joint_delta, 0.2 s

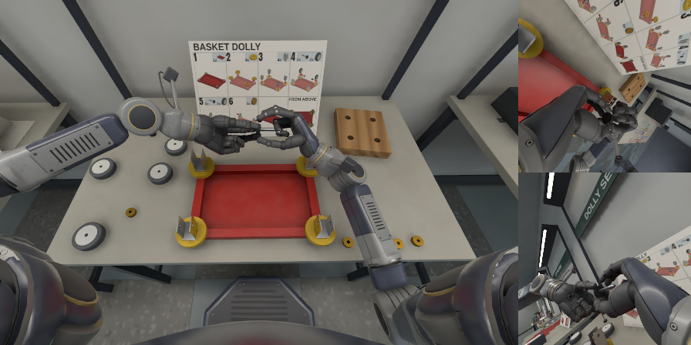R joints 64 16 -76 96 125 -45 -37, 466 -7 224, 0 100 -1, 82 1 57, 35, tips 15 21 125, 23 71 126, 6 71 126, -10 40 62, -22 40 56. L joints 56 80 -93 107 109 -39 115, 464 11 225, 0 -100 2, -39 1 92, 18, tips 15 -30 124, 24 -62 126, 6 -63 125, -10 -42 56, -22 -42 51. Torso joints 551. Base. Head 0 57. Camera 103 1 598, 54 0 -84, 0 -100 0

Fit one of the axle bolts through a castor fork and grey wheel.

R500500500500500500500501t500500500i500501500m500500500r500500503l500500502 L500500500500500500500485t502481494i498511497m499508497r500501500l501501501 B500500500
